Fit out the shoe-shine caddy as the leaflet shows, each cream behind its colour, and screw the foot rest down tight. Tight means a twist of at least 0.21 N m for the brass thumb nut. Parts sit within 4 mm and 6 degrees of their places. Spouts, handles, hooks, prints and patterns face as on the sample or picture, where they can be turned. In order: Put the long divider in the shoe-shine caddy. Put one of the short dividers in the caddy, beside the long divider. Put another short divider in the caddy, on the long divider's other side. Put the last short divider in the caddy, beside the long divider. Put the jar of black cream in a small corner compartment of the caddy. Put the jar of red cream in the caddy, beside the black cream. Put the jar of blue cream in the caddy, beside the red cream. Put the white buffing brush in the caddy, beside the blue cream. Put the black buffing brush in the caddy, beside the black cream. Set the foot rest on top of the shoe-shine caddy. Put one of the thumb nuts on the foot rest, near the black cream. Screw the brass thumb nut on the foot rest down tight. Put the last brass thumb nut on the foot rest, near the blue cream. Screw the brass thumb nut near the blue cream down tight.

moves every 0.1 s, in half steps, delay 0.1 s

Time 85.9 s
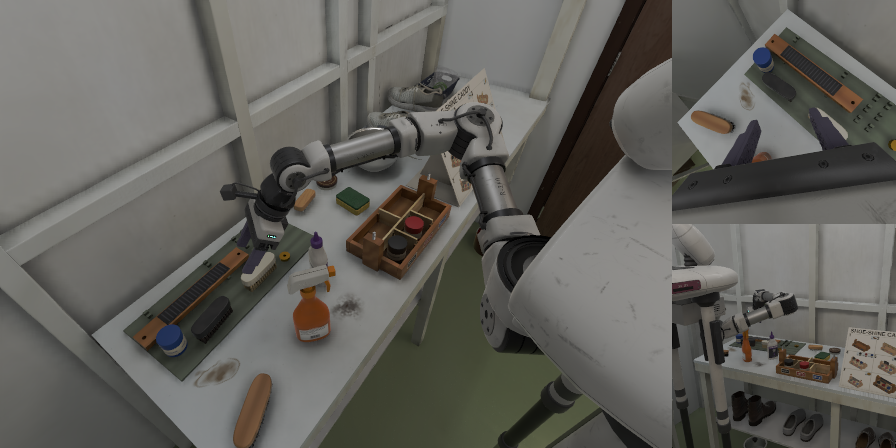C545 R442650374450585481465500594068e559598409

R405514444500476504500
R406520447499476502500
R408528448499478502500
R412540448500480504500
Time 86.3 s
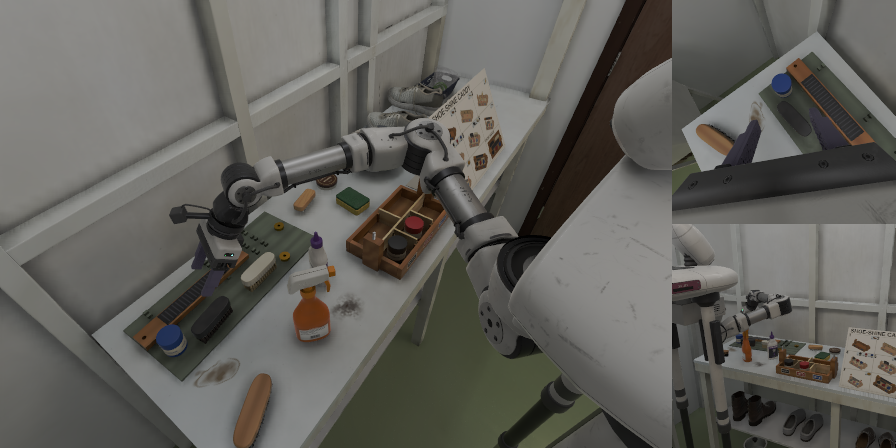C545 R422653361453584471448500586068e536605406

R417550451500480504500
R434560462501482503500
R452564471499486502500
R472556484499490502500
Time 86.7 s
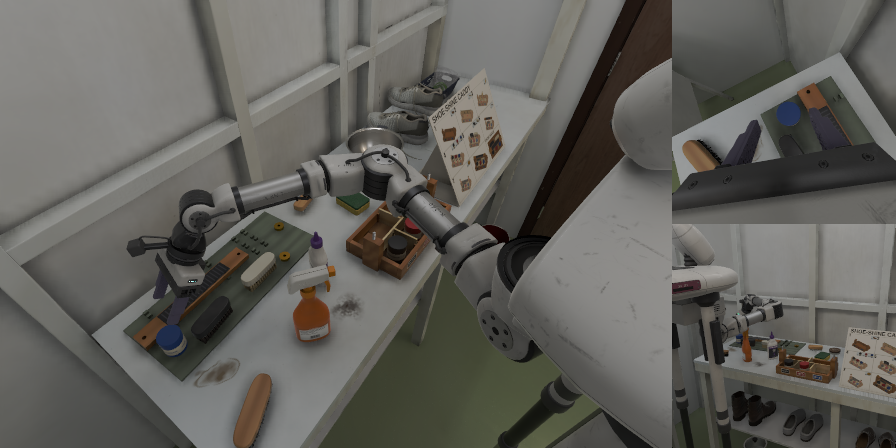C545 R405664351457583464436500577068e517615399

R487544494499494502500
R496528500
R500518500
hold
